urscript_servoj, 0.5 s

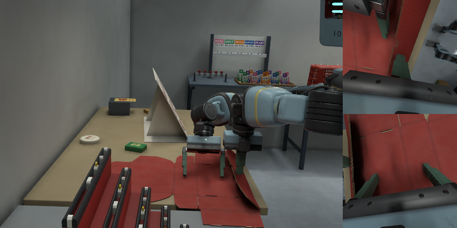R joints 111 18 -83 63 106 -63 -52, 637 -11 18, 1 59 -81, 100 -1 0, 109. L joints 132 16 -103 89 99 -79 -19, 530 35 53, 1 -1 -100, -100 0 -1, 0. Torso joints 312. Base. Camera 744 1088 484, 0 -97 -24, -100 -1 4
servoj([1.9449, 0.3187, -1.4508, 1.1049, 1.8566, -1.1061, -0.9100]) # right
rq_move(1) # right
servoj([2.3001, 0.2799, -1.7909, 1.5501, 1.7216, -1.3827, -0.3293]) # left
rq_move(255) # left
set_torso([0.312])
set_base([0.000, 0.000, 0.0000])

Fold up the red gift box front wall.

servoj([1.9266, 0.3083, -1.4691, 1.1023, 1.8343, -1.0860, -0.9133]) # right
rq_move(0) # right
servoj([2.2917, 0.2755, -1.7989, 1.5344, 1.7155, -1.3833, -0.3395]) # left
set_base([0.000, 0.000, -0.0002])
